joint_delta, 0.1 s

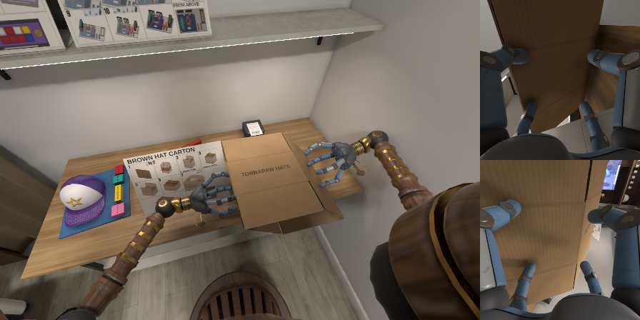R joints 83 52 -80 74 115 -103 -54, 546 -449 183, -6 91 -41, 68 33 65, 150, tips 0 -95 177, 75 0 179, 0 75 179, -85 -4 178. L joints 86 28 -116 98 119 -54 -52, 514 -48 134, 8 -100 0, -70 -5 -71, 135, tips 0 75 179, 80 -4 179, 2 -80 179, -74 0 179. Torso joints 418. Base. Camera 109 -16 876, 61 -11 -78, -18 -98 0

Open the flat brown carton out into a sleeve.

R506519484516431524495484t500518502i500501499m499500500r497498500 L500502498504498506507496t500500499i504498500m497505500r500500500 B500500500
